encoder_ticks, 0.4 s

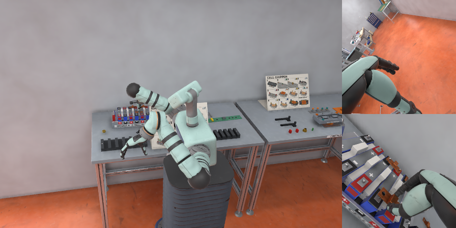R joints 124 33 128 121 -62 -27 -46, 264 -610 133, 0 0 -100, -5 -100 0, 8, tips 14 24 104, 13 52 105, 5 38 53. L joints 115 95 -54 109 145 -124 89, 399 300 456, 0 0 -100, -100 0 0, 81, tips 13 10 103, 18 -89 104, 3 -90 105. Torso joints 243. Base. Camera 496 1310 1287, -21 -83 -52, -97 22 4
3462,2427,3499,3428,1340,1736,1523,8,14,24,104,13,52,105,5,38,53,3359,3123,1430,3293,3695,636,3055,81,13,10,103,18,-89,104,3,-90,105,243,0,0,2048

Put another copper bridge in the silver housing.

3416,2406,3493,3449,1476,1661,1431,0,14,35,101,14,43,103,5,37,53,3359,3124,1430,3293,3696,636,3056,81,13,10,103,18,-89,104,3,-90,105,243,0,0,2048
